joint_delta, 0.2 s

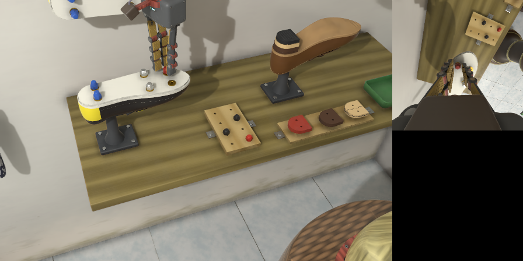R joints -8 21 28 79 0 51 83, 660 93 194, 1 0 -100, -97 -26 -1, 22. Torso joints 245. Camera -60 391 787, 61 -32 -72, -45 -89 1

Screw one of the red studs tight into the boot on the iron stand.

R500500500500502501203500
